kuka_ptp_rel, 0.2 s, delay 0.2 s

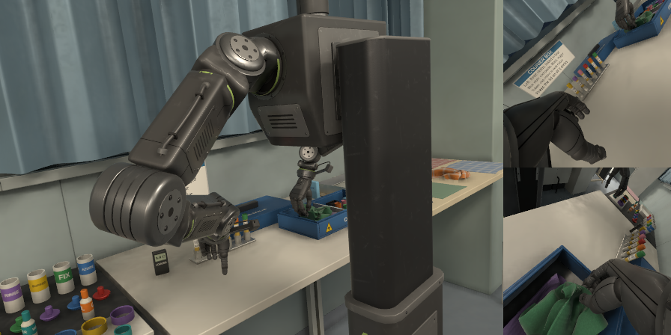R joints 38 66 -76 101 83 -48 -60, 367 -287 67, -1 -26 -97, 4 97 -26, 0, tips 12 36 103, 18 49 105, 4 50 105, -10 45 102, -23 45 92. L joints -34 54 -34 134 -20 -39 52, 248 166 88, 13 -6 -99, -90 41 -14, 56, tips 13 -5 105, 18 -74 105, 3 -74 105, -11 -74 103, -23 -76 91. Torso joints 868. Base. Camera -464 632 473, 76 -63 -19, -65 -75 -10

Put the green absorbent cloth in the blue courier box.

R: PTP_REL {A1 -0.03, A2 -0.38, A3 -0.01, A4 -0.23, A5 -0.23, A6 0.00, A7 0.18}
R: GRIP(0.0)
L: GRIP(56.7)
